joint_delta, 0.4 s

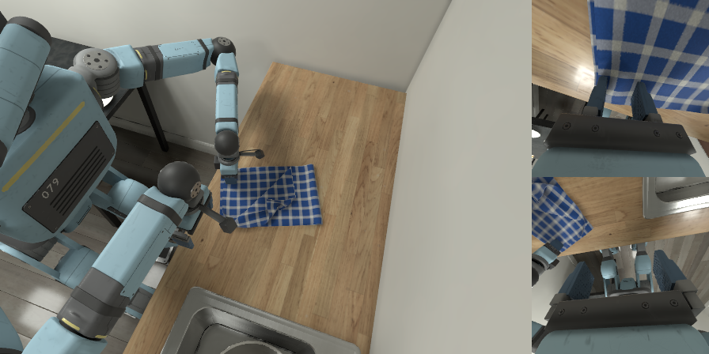R joints 101 23 -84 104 -77 98 -98, 509 -40 266, 0 0 -100, 0 -100 0, 94. L joints 69 55 -84 123 74 -87 88, 460 255 16, 0 0 -100, 34 -94 0, 40. Torso joints 298. Camera 749 -289 944, -16 52 -84, 95 32 2

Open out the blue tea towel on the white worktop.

R500500500499500500500500 L500485500494498496508485
